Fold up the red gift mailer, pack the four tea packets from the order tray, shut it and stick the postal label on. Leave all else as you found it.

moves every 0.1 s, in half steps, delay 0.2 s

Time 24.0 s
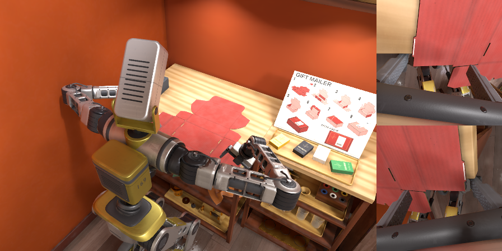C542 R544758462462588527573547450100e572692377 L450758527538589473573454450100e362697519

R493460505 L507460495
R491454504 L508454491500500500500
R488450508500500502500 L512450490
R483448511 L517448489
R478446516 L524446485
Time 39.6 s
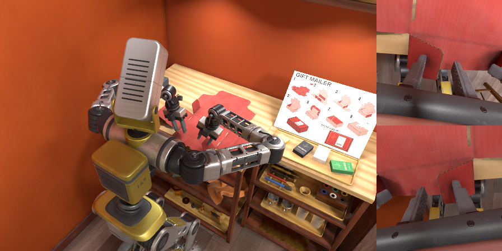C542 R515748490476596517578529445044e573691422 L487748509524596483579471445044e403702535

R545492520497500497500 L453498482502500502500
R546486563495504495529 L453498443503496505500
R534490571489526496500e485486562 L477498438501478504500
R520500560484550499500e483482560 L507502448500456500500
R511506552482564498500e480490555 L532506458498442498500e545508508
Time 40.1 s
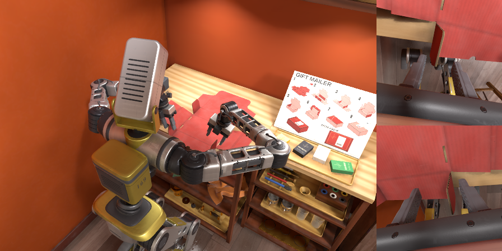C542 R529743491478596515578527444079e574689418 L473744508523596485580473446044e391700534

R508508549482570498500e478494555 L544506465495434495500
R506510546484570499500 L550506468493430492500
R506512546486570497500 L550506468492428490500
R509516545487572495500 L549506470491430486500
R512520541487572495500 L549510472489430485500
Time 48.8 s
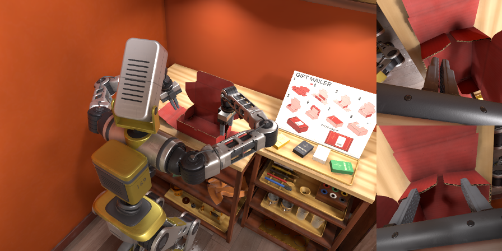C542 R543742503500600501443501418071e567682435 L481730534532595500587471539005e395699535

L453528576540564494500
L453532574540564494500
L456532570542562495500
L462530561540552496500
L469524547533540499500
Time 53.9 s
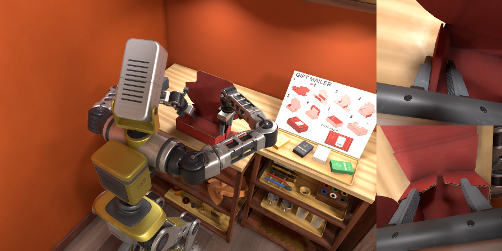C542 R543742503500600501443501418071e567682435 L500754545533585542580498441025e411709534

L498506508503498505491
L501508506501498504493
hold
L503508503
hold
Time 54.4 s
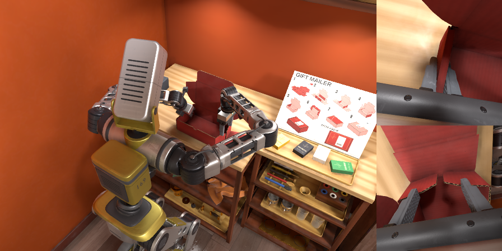C542 R543742503500600501442501418071e568682435 L499753547532585542581499441009e411709534

L503508503500498500497
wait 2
L501516504
L499524504
L499532506
L499542504
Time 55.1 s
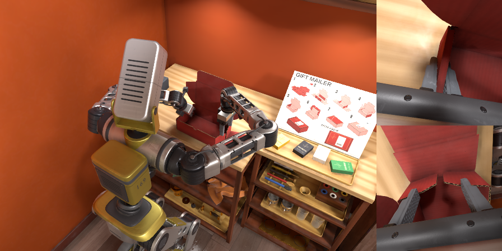C542 R543742503500600501443501418071e568682435 L499753547532585543581500441009e411709534

L499550504500498502500
L499554504499498504504
L499558504
hold
L497548503
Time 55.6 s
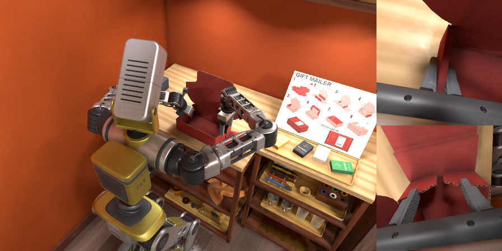C542 R543742503500600501443501418071e567682435 L499755547532584544580500440009e411709534

hold
hold
L497546503495498503514
L497546503497498503505
hold
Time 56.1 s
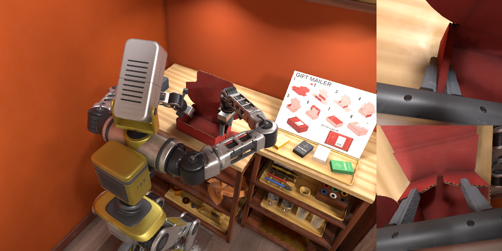C542 R543742503500600501443501418071e567682435 L499755547532584544580500440009e411710534

L499542504500498500500
hold
hold
L501536506
L501526506
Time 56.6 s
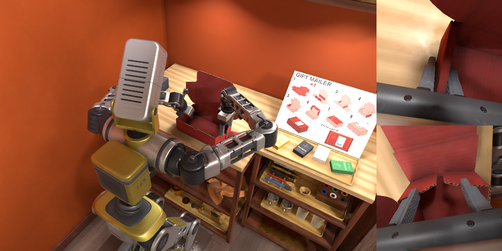C542 R543742503500600501443501418071e567682435 L499756546531586541581499441014e411710534

L500514508
L501512506
hold
hold
R499490494
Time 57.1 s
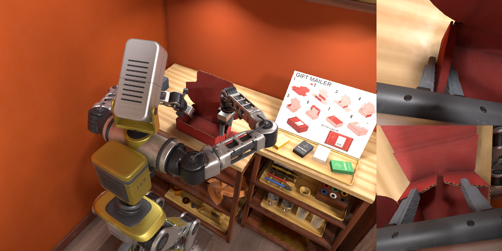C542 R543742503500600501443501418071e567682435 L499756547531586542581500441014e411709534

R504454493498496500460
R519444490509478498460
R535462481515456495460
R547482473520444492476
R551490472523440491500
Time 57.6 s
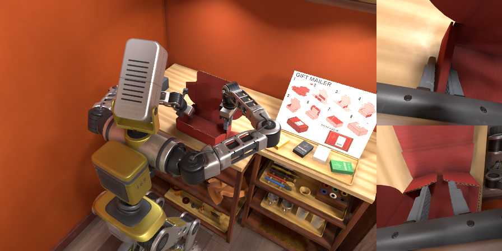C542 R545734500501600504453504412032e569679432 L499756547531585542581500441014e411709534

R553496471521438488500
R553500471520438484500
R553506473520438482500
R553512475521438480500e505510419
R552520476519440478500
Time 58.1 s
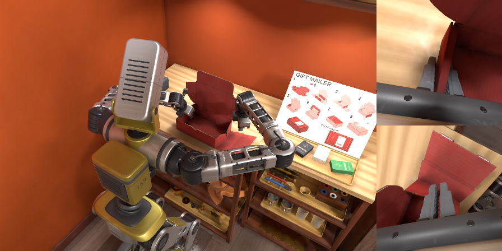C542 R559731492504596526510526404006e575681410 L499756547531585542581500441014e411709534

R552524478518440473500
R552528478518440471500
R549528480517444471500
R543526483514454472500
R534520487511464476500
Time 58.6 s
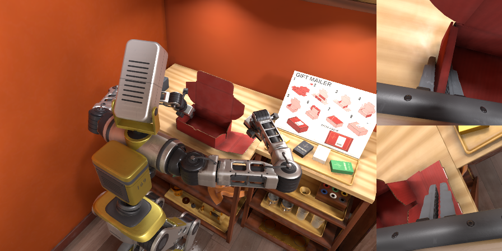C542 R572736486505589545562532428006e575686389 L499756547531585542581500441014e411710534

R523514491507476485500
R513508495504486491500
R506506499
R502504502500498500500
hold
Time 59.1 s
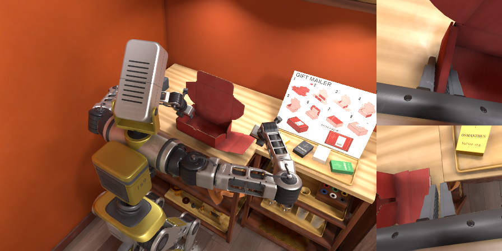C542 R580740482506583555585524454006e573688380 L499756547531585542581500441014e411710534

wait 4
R502504502
hold
hold
hold
R497528497500502500500
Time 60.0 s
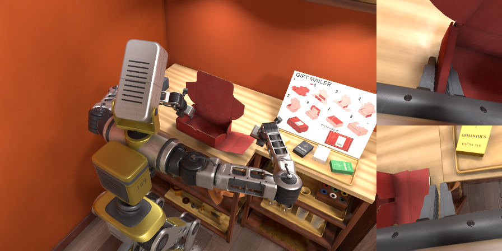C542 R580741482506583555586524455006e573688380 L499756547531585542581500441014e411710534

R495556495500504500500
R497564497500504500500
R495558503e502506509
R485538513
R473512521
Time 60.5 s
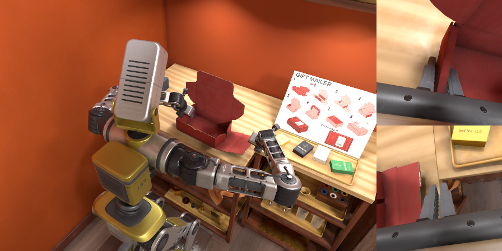C542 R579750481507583555585524453006e573691380 L499756547531585542581500441014e411710534

R475484519502498502500
R484462515503496505500
R484452515505496507500
R480450518505496507500
R473454523505494507500
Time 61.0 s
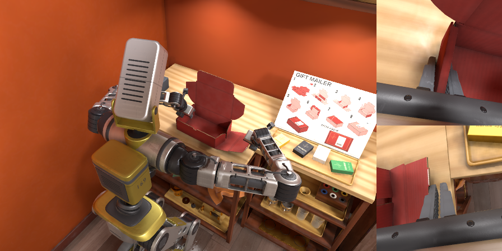C542 R574750485505583556585526454006e574690384 L499756547531585542581500441014e411709534

R467458528505494505515
R467466532
R467474532500500502530
R467486532
R464498533500500500522e508494541
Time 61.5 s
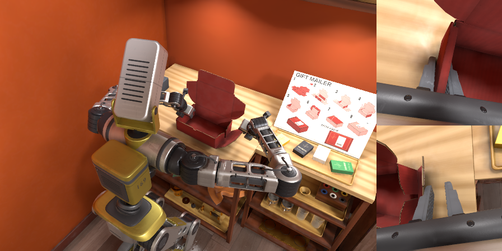C542 R566737492499580560585532459035e575688387 L499756547531585543581500441014e411709534

R466500536e504492540
R464500535500500500510
R459506538
R457510540
R455518537
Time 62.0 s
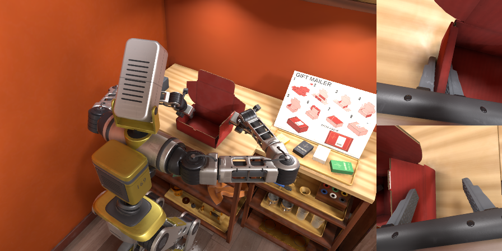C542 R557735500498580560585533459076e576687397 L499756547531585542581500441014e411709534

R457524536500500500486
R459530530498500498500
R464532523495504495494
R470536514486508487500
R483536504482514480500
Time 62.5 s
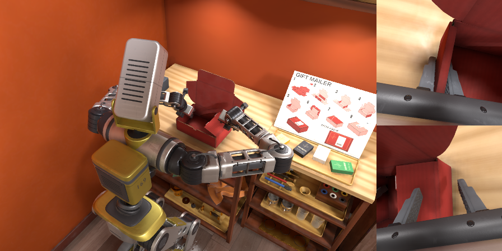C542 R545740510500580559585531458055e575689411 L499756547531585542581500441014e411709534

R492532500483518476500
R496532499483516476500
R510530502487514477500
R519528506492512480490
R523528507495508487500
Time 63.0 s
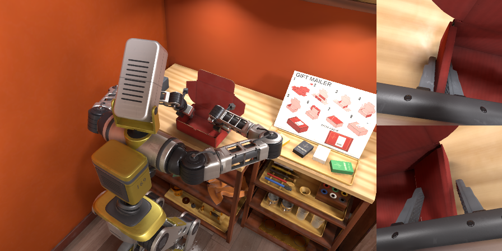C542 R540748511521586547583510445056e571690427 L499756547531585542581500441014e411709534

R525526507497504495494
R523520505
R518512504500500500482
R512506501
R515504497498502498490
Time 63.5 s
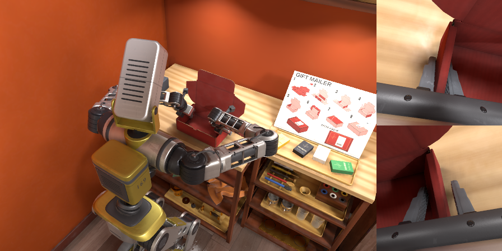C542 R545754512531585543580501440028e569692432 L499756547531585542581500441014e411709534

R513504497499502496490
R498504502500500500490 L503502503500500500500
R495504503498500502491 L502502502500500500500
R495504503496500499492
hold
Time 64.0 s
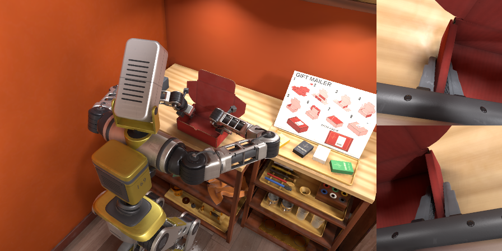C542 R546753513530584545580504440013e570692430 L499755547529586542581500442014e411709534

hold
R498508500
R500510498498500500497
hold
hold
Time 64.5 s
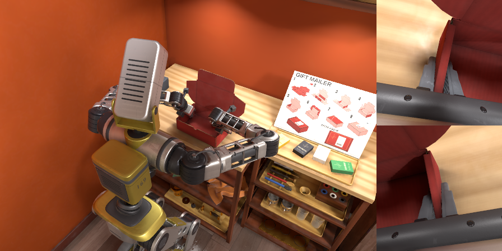C542 R546753512531585543580501440009e569691431 L499756547530586542581500442014e411709534

R500520500
R498526502
R498536502
R498544502
R498552500500502502504
R498556500
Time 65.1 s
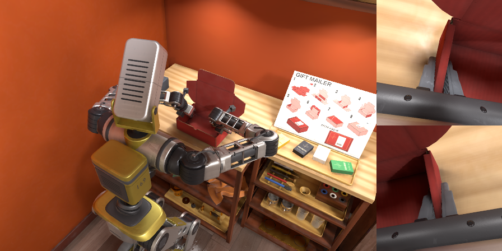C542 R546754513532584543580500440009e569692432 L499756547531585542581500442014e411709534

R498556500
R498550498
hold
hold
hold
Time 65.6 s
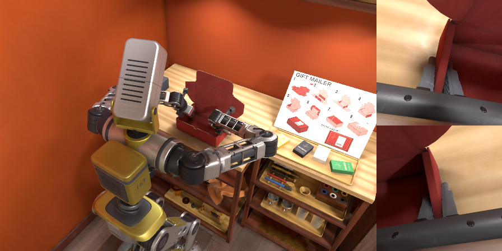C542 R546756513533584544580500440010e569693432 L499756547531585542581500442015e411709534

R498548500497500503515
R498548500497500503505
hold
hold
R502538500
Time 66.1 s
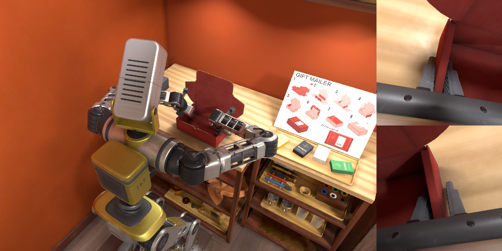C542 R546757513530585542580501441024e569693432 L499756547531585542581500442015e411709534

R504526501
R504514501
R503512503
hold
hold
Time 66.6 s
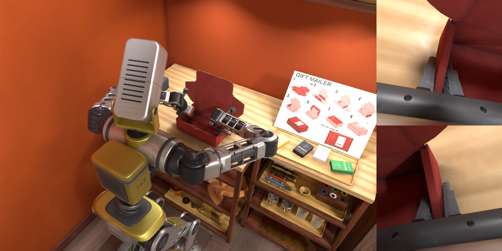C542 R546757512529586541580501441014e569693432 L499756547530585542581500442015e411709534

hold
R487476483500502500510 L489462483498502502509
R475436466495502503500 L473424465495504503525
R472406459495500503500 L459408461493502505500
R476410452493498505516 L450418465490502508500
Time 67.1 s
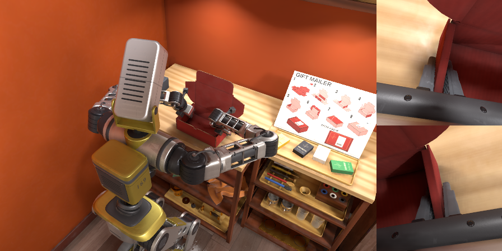C542 R545756512530586541580501440014e569692431 L499755546530586542581500441014e410708534

R494428433486498509500 L430436473483500513500
R512444415478496516500 L410450479478496516500
R523454405473494519500 L400458480476494517500
R525460403473494519500 L400464480475496519500
R522466417476496517500 L412468483478496518500
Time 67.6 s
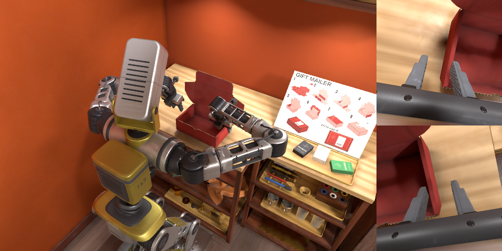C542 R542734494522593531581500441040e573681420 L481733537523593530581499441040e400698536

R516472434481496514500 L429474487481496512500
R512482455488496510500 L453484492488498510500
R506490473493498505500 L472490496
R503496486 L488494499497500503500
hold
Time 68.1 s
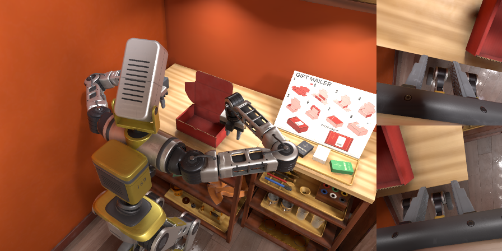C542 R547726475508599514583501444040e576679403 L461726533510599514583499444040e387693534

hold
L500502500
hold
hold
hold
L500502500
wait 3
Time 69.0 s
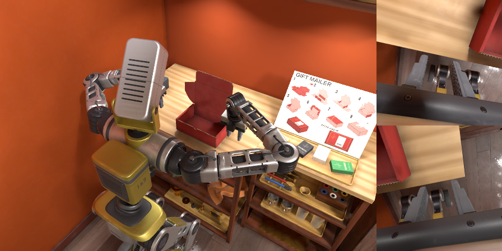C542 R548725473507599512583500444040e576679402 L459725533508599512583500444040e386692533

R500496500e500492498 L500496500
R500484500e500478500 L500484500e500484500
R500470500e500466500 L500470500e498470500
R500458500e500456500 L500456500e498458500
R500448500e500450500 L500448500e500452500
R500442500e500450500 L500444500e502450500
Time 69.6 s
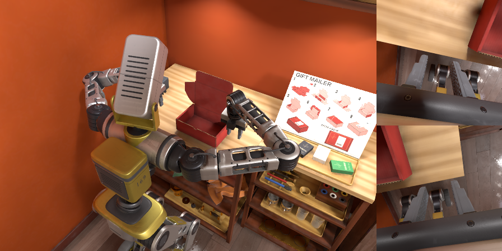C542 R548721473507599512583500444040e576674402 L459721533508599512583500444040e386689533

R500446500e500452500 L500446500e500452500
R500456500e500454500 L500454500e498456500
R500466500e500458500 L500464500e496460499
R500476500e500468500 L500478500e496468499
hold
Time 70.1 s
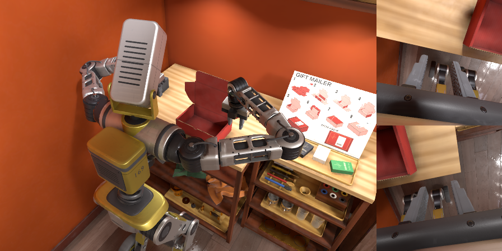C542 R547707473507599511583501444040e575661402 L459707533508599512583500444040e386675533

hold
R502500500
hold
hold
hold
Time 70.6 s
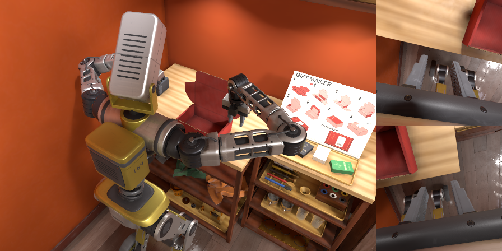C542 R548704473507599511583501444040e575657402 L459704533508599512583500444040e386671533

B500500504
B500500510
B500500517
B500500523
R498500502 L498500500 B500500529
B500500534
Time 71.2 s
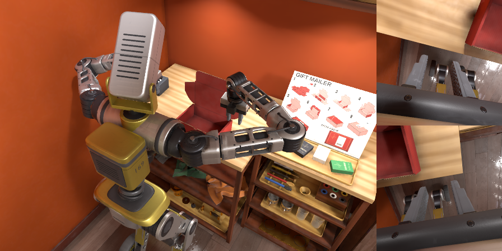C542 R546704476507599512585501447040e576657406 L455704533508599512584500446040e383671531

B500500540
B500500545
B500500550
L498500500500498500500 B500500555
B500500560
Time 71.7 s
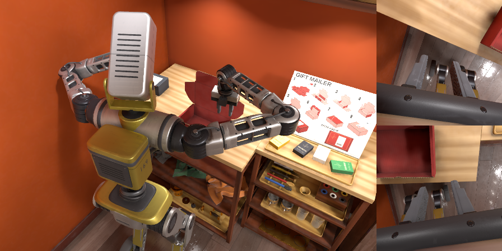C542 R536704491505599513592501461040e577657424 L437704532506599513592500460040e368671521

R500500502 B500500565
B500500568
B500500571
B500500574
B500500577
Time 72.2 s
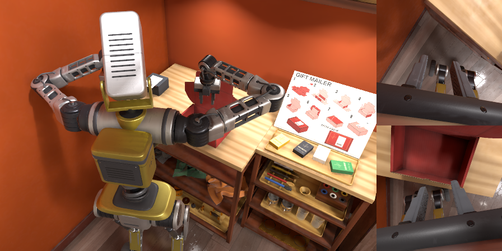C542 R516704510502599513599500484040e572657454 L410704526502599514599500485040e346671499

B500500580
B500500581
B500500582
B500500583
B500500584
